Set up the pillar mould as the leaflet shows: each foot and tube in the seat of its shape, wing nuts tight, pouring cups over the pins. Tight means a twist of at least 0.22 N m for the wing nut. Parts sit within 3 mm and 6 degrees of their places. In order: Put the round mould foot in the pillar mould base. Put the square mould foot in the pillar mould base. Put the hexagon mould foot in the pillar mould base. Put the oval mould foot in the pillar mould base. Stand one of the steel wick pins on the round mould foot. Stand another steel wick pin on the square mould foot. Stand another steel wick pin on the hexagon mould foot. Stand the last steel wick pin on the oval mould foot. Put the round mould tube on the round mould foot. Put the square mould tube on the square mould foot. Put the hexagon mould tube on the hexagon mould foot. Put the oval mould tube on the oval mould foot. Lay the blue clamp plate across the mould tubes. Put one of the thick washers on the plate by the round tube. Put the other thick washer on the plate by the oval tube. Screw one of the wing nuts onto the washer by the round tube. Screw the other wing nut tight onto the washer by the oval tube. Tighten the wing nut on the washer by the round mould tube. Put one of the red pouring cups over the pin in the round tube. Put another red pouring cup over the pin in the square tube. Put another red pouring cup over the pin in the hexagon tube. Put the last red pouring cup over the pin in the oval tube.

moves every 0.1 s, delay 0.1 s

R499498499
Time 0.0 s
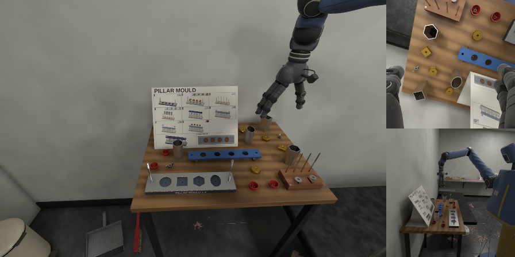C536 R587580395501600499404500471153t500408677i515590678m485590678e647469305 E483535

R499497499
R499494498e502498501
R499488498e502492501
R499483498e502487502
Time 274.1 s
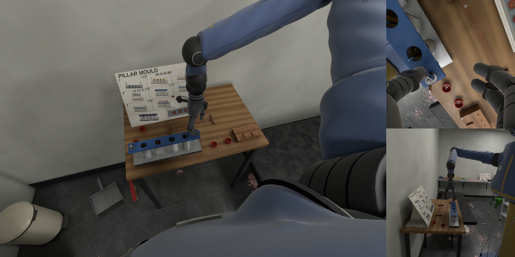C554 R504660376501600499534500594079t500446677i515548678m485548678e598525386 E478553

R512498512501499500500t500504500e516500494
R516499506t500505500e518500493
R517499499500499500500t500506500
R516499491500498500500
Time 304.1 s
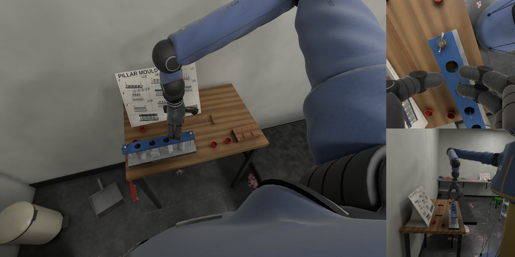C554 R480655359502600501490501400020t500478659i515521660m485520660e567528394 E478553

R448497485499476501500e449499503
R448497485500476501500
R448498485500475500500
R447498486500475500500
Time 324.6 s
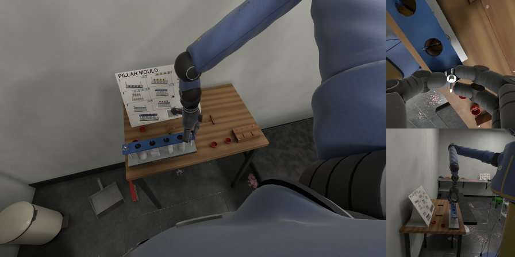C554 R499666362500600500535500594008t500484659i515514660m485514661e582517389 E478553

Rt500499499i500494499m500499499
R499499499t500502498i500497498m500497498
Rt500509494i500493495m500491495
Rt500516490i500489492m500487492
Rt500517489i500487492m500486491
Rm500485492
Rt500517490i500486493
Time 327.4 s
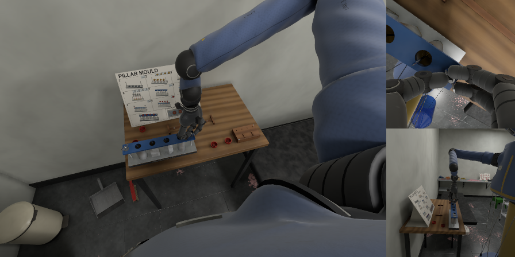C554 R499666363499600499571501571003t500485659i515505658m485516662e590530389 E478553

R500499498501492499500t500509494i500498499m500488494
R500498498501483499500t500501500i500499500m500499500
R500498498501480500500t500498500i500501500m500502500e501496499
R501497498500480500500t500497500i500502500m500504500
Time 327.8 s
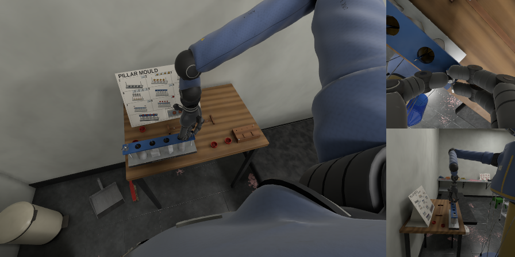C554 R498665363500600500558501581004t500485660i515507659m485515662e590529389 E478553

R501497498500487499500t500496499i500503499m500505500
R500497498t500492500i500511500m500508500
R499494498t500486500i500517500m500514499
R498489499t500486499i500522501m500513498
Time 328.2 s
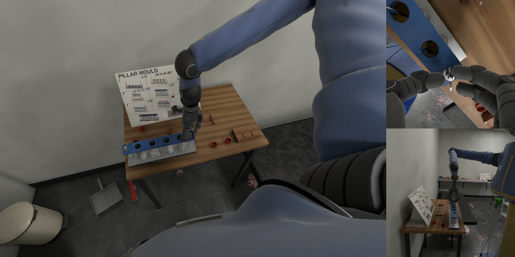C554 R499664363500600499545501589022t500476659i515517659m485524662e589527389 E478553

R496480499500501500500t500490499i500516501
R491475499500503500500i500509501m500504499
R475483500500509500500t500499500m500501500
R457494501500515500500e459497509
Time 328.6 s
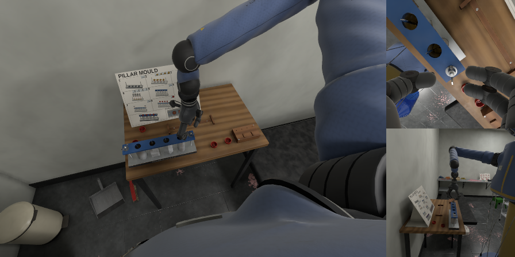C554 R493656364499600500551501586044t500466658i515532660m485532660e585523389 E478553

R448502502500518499500e448501511
R445503502501519500500e448504509
R446503502501520500500
R448502501500520501500
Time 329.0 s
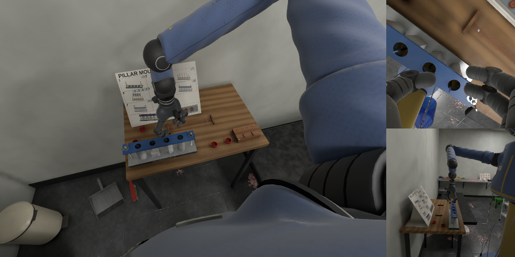C554 R471658365501600500573499568043t500466658i515532660m485532660e562523393 E478553

R448503501500520501500
R448503502501519501500
R446504502501519501500e452509499
R447506502501519500500
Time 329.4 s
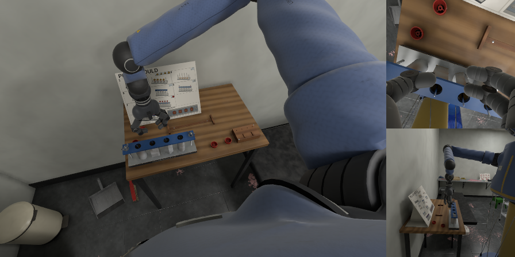C554 R448660367501600500590500543043t500466658i515532660m485532660e540527394 E478553

R449514502501518500500
R454523502501517501500
R465532502501513501500
R476539501501509501500
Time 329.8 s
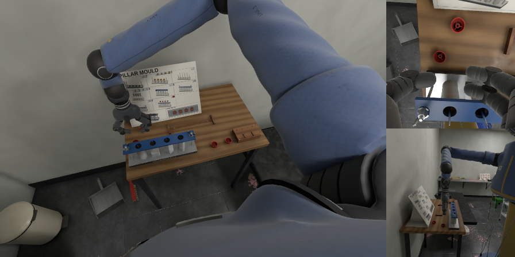C554 R429670369501600500598499520043t500466658i515532660m485532660e522537393 E478553

R487538500501505501500
R494532500501502501500
R498521500
R500512499
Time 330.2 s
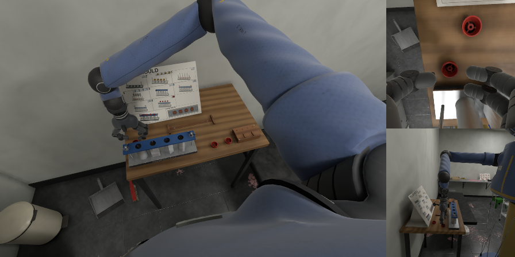C554 R425684369501600500599499515043t500466658i515532660m485532660e517548392 E478553

R500505498
hold
hold
R500499499
hold
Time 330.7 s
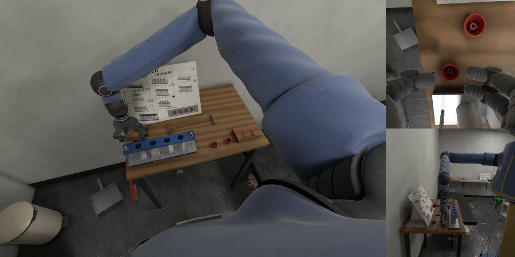C554 R425685369501600501599499515043t500466658i515532660m485532660e517549392 E478553

hold
R500502497
R499504496499499501500
R499506496
R500506498
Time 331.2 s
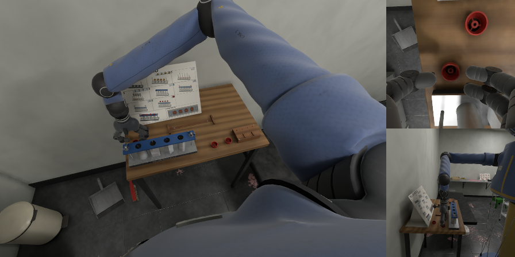C554 R425687368500600500599500516043t500466658i515532660m485532660e518551392 E478553

R500509499e496505500
R499511499
R499511499
R499508499
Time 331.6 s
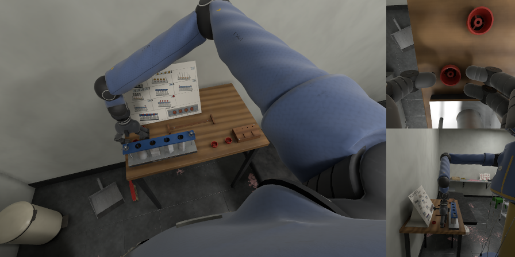C554 R425691368500600500599500516043t500466658i515532660m485532660e516552392 E478553

R500505498
R500503498
hold
hold
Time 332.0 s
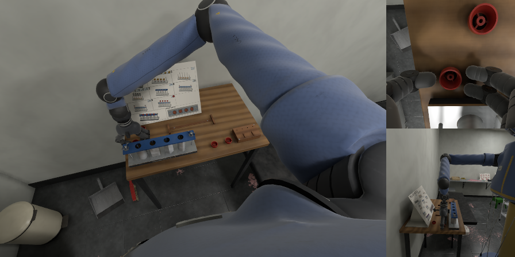C554 R425694368500600500599500516043t500466658i515532660m485532660e516554392 E478553

hold
Rt500506500i500495500m500495500
hold
Rm500495500
Rt500503500i500495500m500495500
Ri500495500m500495500
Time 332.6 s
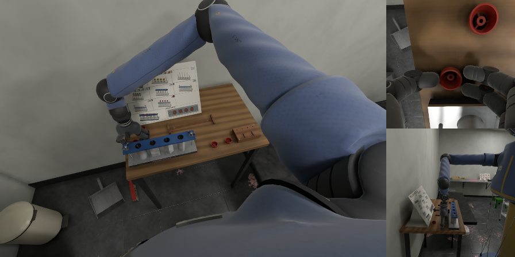C554 R425693368500600500599500516033t500472658i515527660m485527660e516554392 E478553

Rt500497500m500495500
Ri500495500m500495500
Ri500496500m500495500
Ri500495500m500495500
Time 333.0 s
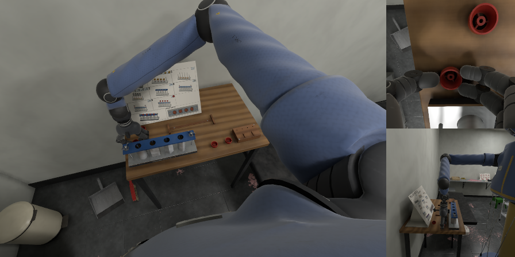C554 R425693368500600500599500516029t500470658i515522660m485522660e516554392 E478553

Ri500495500m500495500
Rm500495500
Ri500501500m500495500
Rt500505500i500500499m500500499
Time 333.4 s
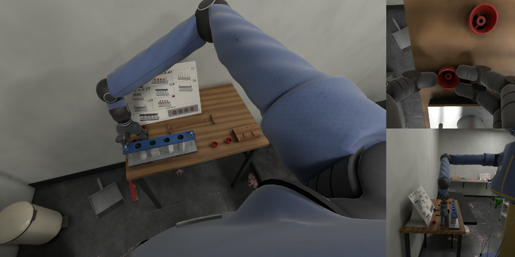C554 R425693368500600500599500516026t500469659i515518660m485516660e516554392 E478553

Rt500507499i500498499m500499499
hold
hold
hold
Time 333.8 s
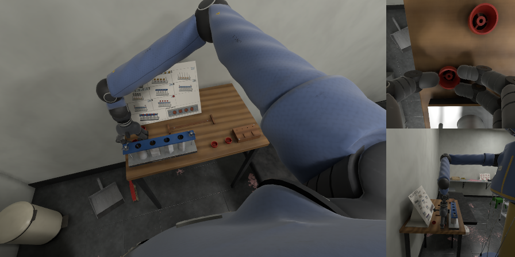C554 R425693368500600500599500516024t500472659i515519660m485517661e516554392 E478553

Rm500497498
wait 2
R499495499
R499490499
R500480498t500503499
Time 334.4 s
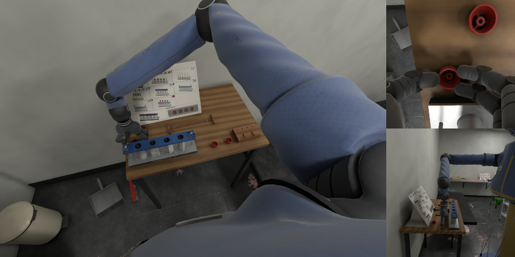C554 R425692368500600500599500516024t500472659i515519660m485517660e516553392 E478553

R500471497500502500500
R500461497500505500500
R502455495500508499500
R503451492500515499500
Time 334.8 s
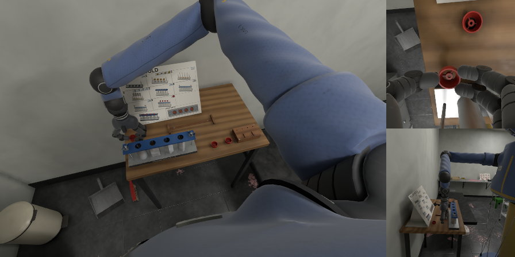C554 R426676367499600500600501509024t500472659i515519660m485517660e520543392 E478553

R503451488500522500500t500504498i500496498e510475501
R504455485500529500500i500495498m500496498e506469499
R506462483499534499500e502467497
R507471482499536499500e502475497
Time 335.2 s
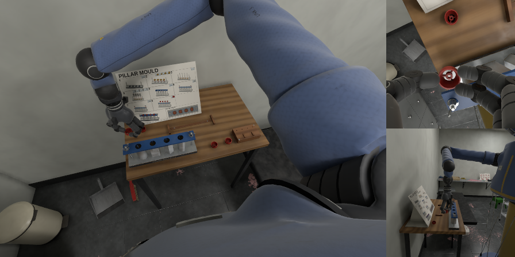C554 R427660362499600501597501474024t500472658i515519660m485517660e522535392 E478553

R506479482499536500500e500477496
R506483482499537500500e501482497
R507484482499537500500e503493499
R507488482499535500500e501491498
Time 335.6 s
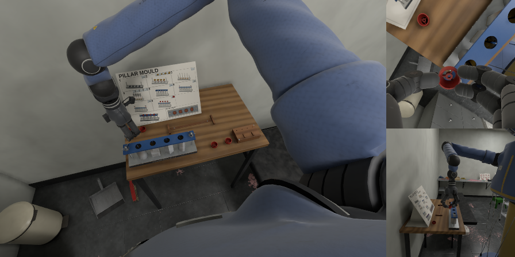C554 R431650354499600500564501423024t500472658i515519660m485517660e523523391 E478553

R506493484500533500500e497485496
R504501486500527499500e495495498
R503509488499520499500e498510502
R501511493499512500500e500514503
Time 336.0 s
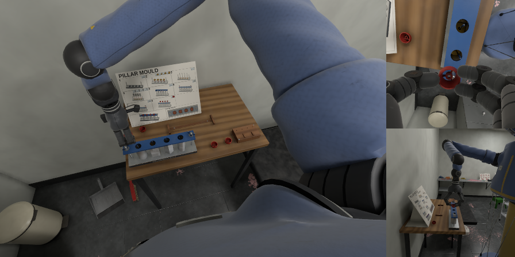C554 R433649349500600501531501405024t500472658i515519660m485517660e522519390 E478553

R500509498e501510502
R500505499500501500500
hold
R499499498
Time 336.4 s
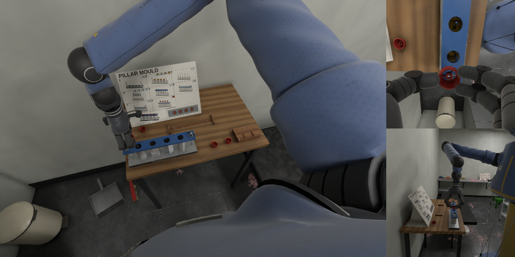C554 R433653348500600500523500403024t500472658i515519660m485517660e521523390 E478553

hold
hold
hold
R503501497
R507502495
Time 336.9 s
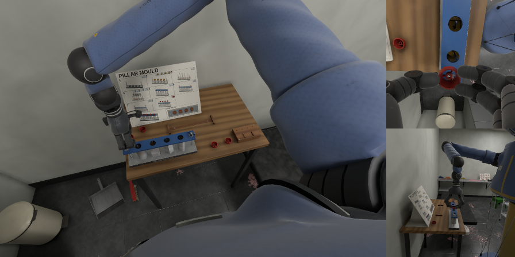C554 R434653348500600500523500403024t500472658i515519660m485517660e522523391 E478553

R509502495
R509502495
R508503495
R506503496
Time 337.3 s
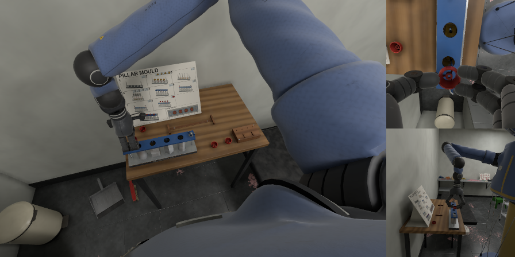C554 R437655346500600500523500403024t500472658i515519660m485517660e524524391 E478553

R503502497
R500503498
R499506499
R500509499
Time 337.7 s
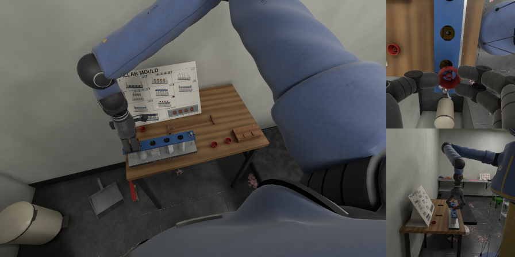C554 R438656346500600500523500403024t500472658i515519660m485517660e524525392 E478553

R500508498
R499506498
R499504499
R499503499
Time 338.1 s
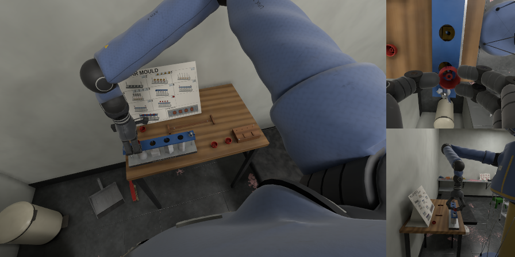C554 R438660346500600500523500403024t500472658i515519660m485517660e523528392 E478553

R500502499
R500502499
R499503500
R499504501
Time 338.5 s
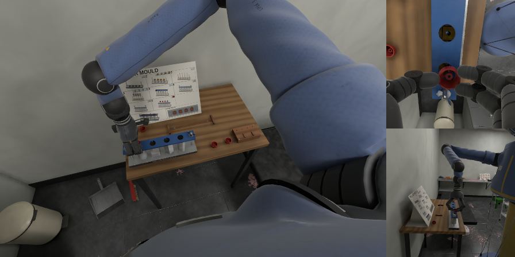C554 R438662346500600500523500403024t500472658i515519660m485517660e523530392 E478553

R499505502
R499506503
R499506502
R499505500
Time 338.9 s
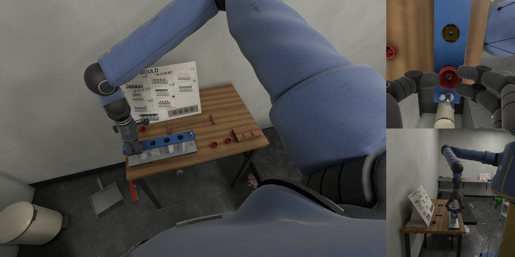C554 R438665348500600500523500403024t500472658i515519660m485517660e523532392 E478553

R499505499e501503501
R499505499e501502501
R499504499
R499503498
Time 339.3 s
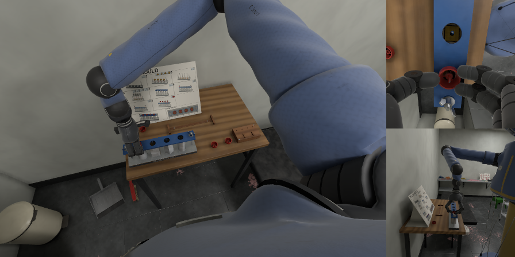C554 R438667348500600500523500403024t500472658i515519660m485517660e523533392 E478553

hold
hold
hold
Rt500502500i500498499m500499500
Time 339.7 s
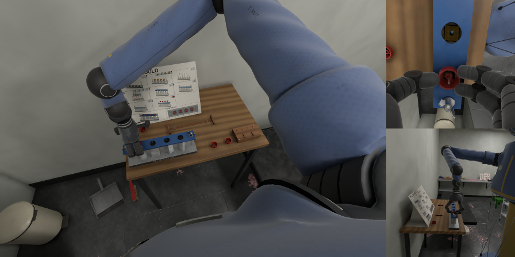C554 R438668348500600500523500403024t500471658i515519660m485517660e522533392 E478553

R500499499t500500501i500499500m500499500
Rt500498500i500502500m500502500
R499498499t500497500i500503500m500503500
R499494499t500496500i500504500m500505500
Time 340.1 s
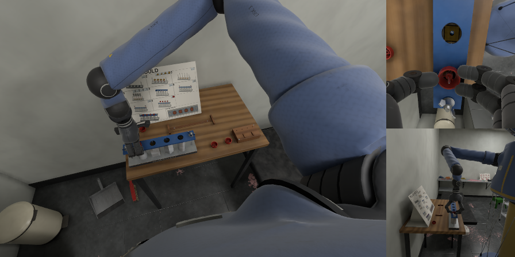C554 R438668348500600500523500403028t500469659i515520660m485519660e523533392 E478553

R499489499t500493500i500510500m500512500
R500482499t500496500i500511500m500512500
R500476501500503500500t500499500
R497476512500511500500t500502500i500504500
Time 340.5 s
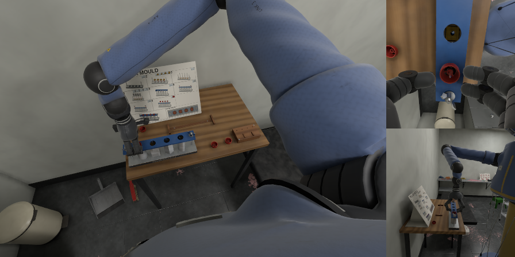C554 R438661348500600500522500402044t500464659i515531660m485530660e525529392 E478553

R494482526500521500500e512491501
R492497538500529500500
R491510544500533500500
R491516546500534500500
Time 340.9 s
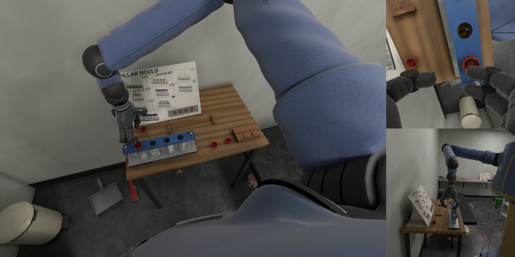C554 R435659364500600500482500402043t500466659i515532660m485532660e529530393 E478553

R491517546500534501500
R492520543501534501500e504522503
R492522540501532500500
R493528533501526500500
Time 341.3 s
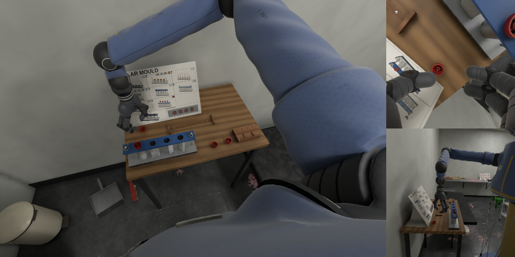C554 R432668383500600499436500423043t500466659i515532660m485532660e530539394 E478553

R495534524501519501500
R497534514501511501500
R498528505501505501500
R499519500
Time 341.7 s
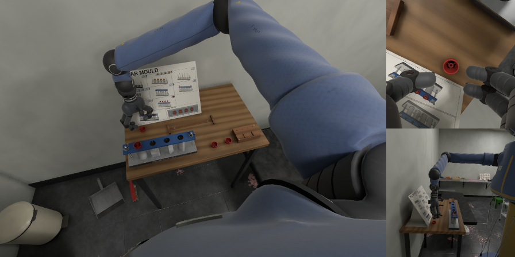C554 R431682391500600499423499437043t500466659i515532660m485532660e529550394 E478553

R499511499e495507500
R499504499
hold
hold
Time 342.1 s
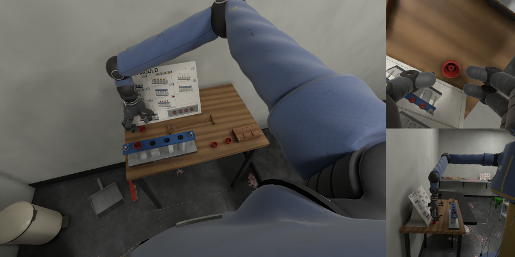C554 R431685391499600500422500437043t500466659i515532660m485532660e528552394 E478553

hold
R499502498501500499500
R499505497
R499506497500499499500
R500506498
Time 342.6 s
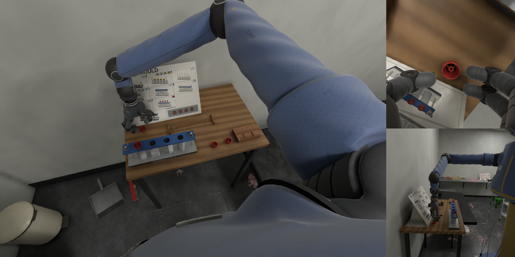C554 R430687391500600501423501437043t500466659i515532660m485532660e527553394 E478553

R500509499500500500500
R500513499
R500512499
R500509499
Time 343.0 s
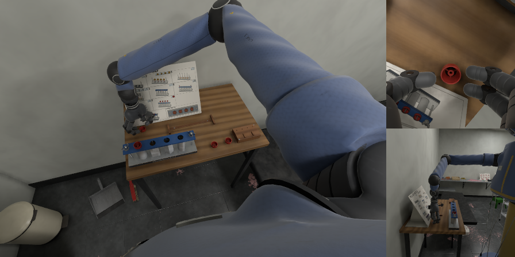C554 R431692390500600500423501436043t500466659i515532660m485532660e526556394 E478553

R500505499
R500503498
hold
R499499499
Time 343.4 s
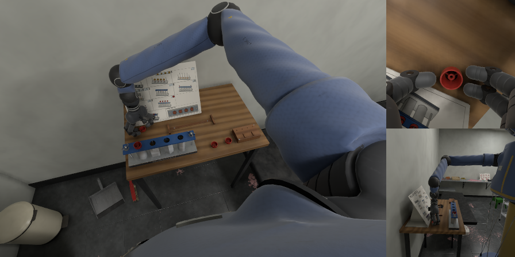C554 R431694391500600500423501436043t500466659i515532660m485532660e526558393 E478553

hold
hold
Rt500506500i500496500m500495500
Rt500507500i500495500
Ri500495500m500495500
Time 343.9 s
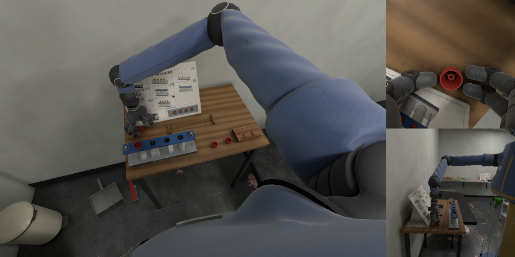C554 R431694391500600500423501436036t500471659i515529660m485529660e526558394 E478553

Rt500503500i500495500m500495500
Rt500502500i500495500m500495500
Rt500502500i500495500m500495500
Rt500503500i500495500m500495500
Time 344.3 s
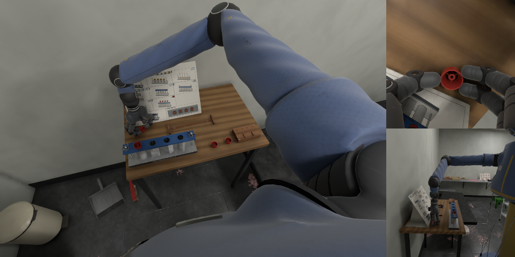C554 R431694391500600500423501436027t500474659i515524660m485523660e526558394 E478553

Rt500498500i500498500m500495500
Rt500500499m500499499
Rt500502498i500498499m500499499
Rt500504498
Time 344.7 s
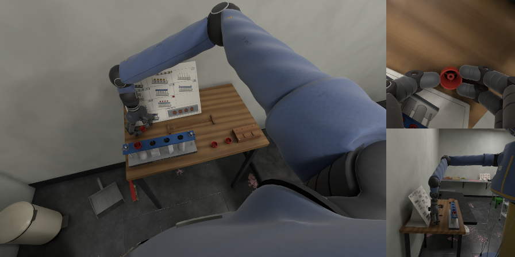C554 R431694391500600500423501436026t500473658i515522660m485521660e526558394 E478553

Rt500502499i500499499
Rt500503499i500497499m500498499
hold
hold
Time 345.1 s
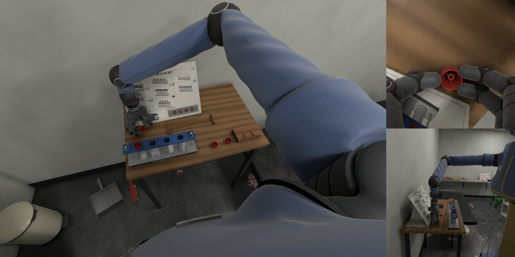C554 R431694391500600500423501436025t500474658i515522660m485521660e526558394 E478553

R500494498
R500488498
R500478498500499500500
R501470496500497500500m500497499
